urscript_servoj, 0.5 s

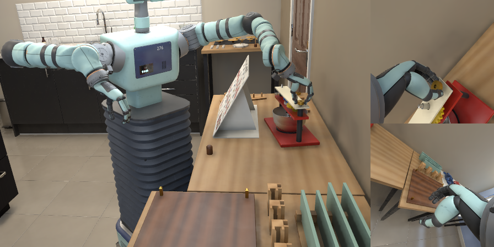R joints 34 104 -24 119 105 -61 43, 450 -368 253, 0 0 -100, 98 20 0, 46, tips 12 10 105, 20 68 106, 5 69 105. L joints 101 51 -103 75 94 -88 118, 639 280 180, -3 10 -99, -74 -67 -4, 19, tips 13 -19 105, 21 -50 105, 5 -52 106. Torso joints 266. Base. Camera 1360 -799 605, -75 56 -36, 62 78 -7
servoj([0.5946, 1.8113, -0.4106, 2.0730, 1.8344, -1.0718, 0.7549]) # right
rq_move(109) # right
set_thumb([0.012, 0.010, 0.105]) # right
set_index([0.020, 0.068, 0.106]) # right
set_middle([0.005, 0.069, 0.105]) # right
servoj([1.7614, 0.8853, -1.7959, 1.3062, 1.6444, -1.5291, 2.0594]) # left
rq_move(194) # left
set_thumb([0.013, -0.019, 0.105]) # left
set_index([0.021, -0.050, 0.105]) # left
set_middle([0.005, -0.052, 0.106]) # left
set_torso([0.266])
set_base([0.000, 0.000, 0.0000])

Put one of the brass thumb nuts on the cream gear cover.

servoj([0.5936, 1.8122, -0.4105, 2.0738, 1.8341, -1.0704, 0.7550]) # right
rq_move(108) # right
set_index([0.020, 0.069, 0.106]) # right
set_middle([0.005, 0.068, 0.105]) # right
servoj([1.7747, 0.8949, -1.7908, 1.3134, 1.6586, -1.5440, 2.0553]) # left
rq_move(142) # left
set_thumb([0.013, -0.009, 0.105]) # left
set_index([0.021, -0.063, 0.106]) # left
set_middle([0.005, -0.065, 0.105]) # left
set_base([0.000, 0.000, -0.0005])
